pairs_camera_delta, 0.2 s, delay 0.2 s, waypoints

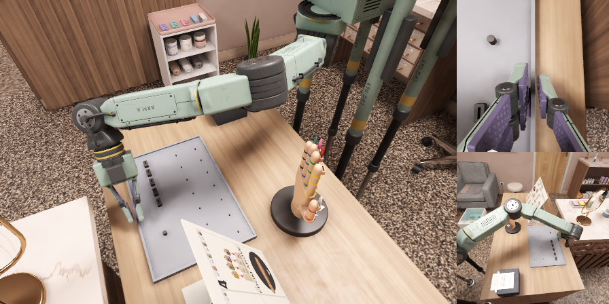R -226 147 707, 24 92 29, -91 32 -26, 10. Base. Camera 658, -3 -67 -74

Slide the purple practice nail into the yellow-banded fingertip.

position x=+4 y=+1 z=+2 rotation rx=-0.1 ry=-0.1 rz=+0.0 | base forward=+0 left=+0 turn_left=+0.0
